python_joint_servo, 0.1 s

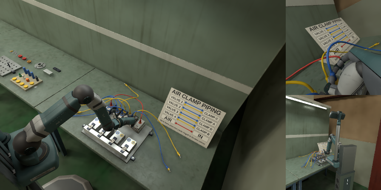R joints 2 54 113 -57 70, 692 18 113, 69 55 -47, 64 -77 5, 2, tips 19 34 106, 19 57 107, 7 45 62. Torso joints 700. Base. Camera 164 -644 1156, 48 53 -70, 79 -60 9
arm.servo_j([0.030, 0.949, 1.972, -0.995, 1.223])
arm.gripper.move(0.002)
arm.move_thumb(0.019, 0.034, 0.106)
arm.move_index(0.019, 0.057, 0.107)
arm.move_middle(0.007, 0.045, 0.062)
torso.move(0.700)
base.move(0.000, 0.000, 0.000)

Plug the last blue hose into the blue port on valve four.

arm.gripper.move(0.000)
arm.move_thumb(0.019, 0.042, 0.101)
arm.move_index(0.020, 0.048, 0.103)
arm.move_middle(0.007, 0.045, 0.063)
